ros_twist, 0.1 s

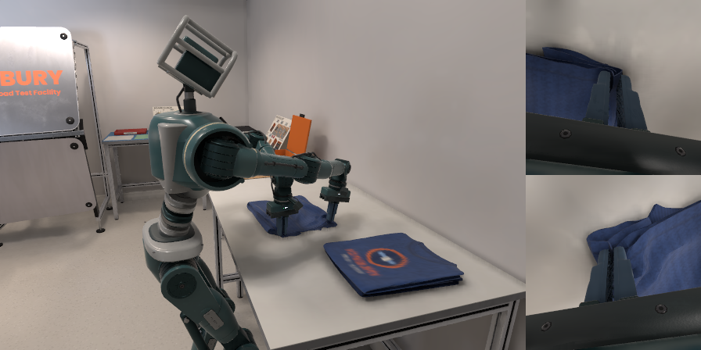R 561 -24 33, -18 -1 -98, -98 9 18, 4. L 336 -33 22, 1 3 -100, -100 1 -1, 10. Base. Camera -201 -1052 581, 39 87 -28, 91 -41 -1

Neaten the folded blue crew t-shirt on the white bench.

right_twist: {linear: {x: 0.000, y: 0.000, z: 0.000}, angular: {x: 0.00, y: 0.00, z: 0.00}}
right_gripper: {position: 0.006}
left_twist: {linear: {x: 0.000, y: 0.000, z: 0.000}, angular: {x: 0.00, y: 0.00, z: 0.00}}
left_gripper: {position: 0.007}
cmd_vel: {linear: {x: 0.000, y: 0.000}, angular: {z: 0.00}}
